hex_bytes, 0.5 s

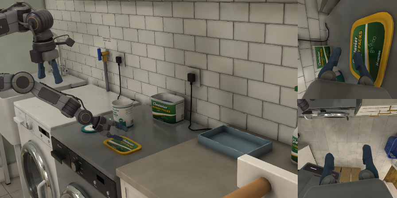R -329 274 1141, 0 99 11, 77 7 -63, 72. L -153 621 1478, 82 54 19, -53 84 -12, 31. Base. Camera 678, -2 30 95, 100 6 0

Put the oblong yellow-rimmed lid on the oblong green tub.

80080080080080080000080587D85B800800800937800800800
